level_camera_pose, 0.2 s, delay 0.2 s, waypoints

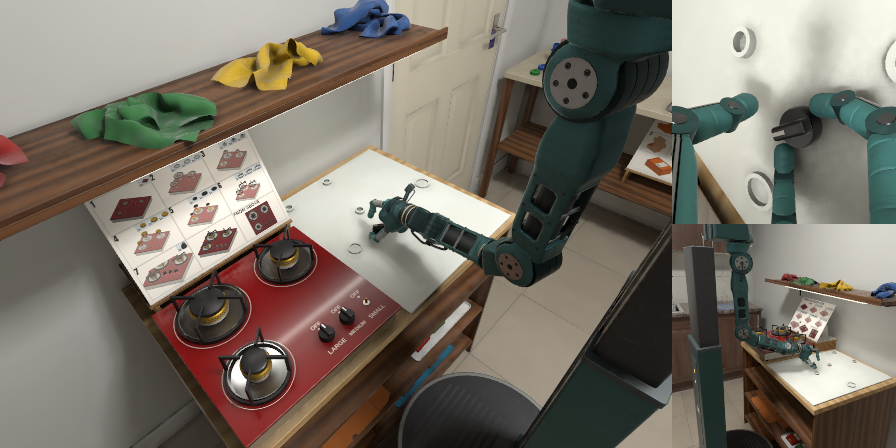R 76 801 873, -42 75 52, 47 66 -58, 48, tips 0 -32 153, 28 16 152, -28 16 152. Base. Camera 834, -4 67 74, 100 6 0
R519700468458575552547566442048t500500500i500500500m500500500 B500500500

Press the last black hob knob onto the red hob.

R517690468454572552552569450049i500501500
